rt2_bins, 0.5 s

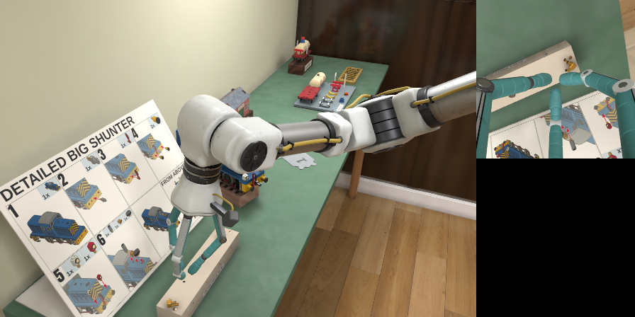R 578 51 108, 14 12 -98, 76 63 19, 11, tips 0 -12 200, 10 6 199, -11 6 199. Base. Camera 241 507 676, 39 -77 -51, -89 -45 1

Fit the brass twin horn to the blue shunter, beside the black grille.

0 128 136 106 131 126 123 238 128 128 128 128 128 128 128 128 128 128 128 128
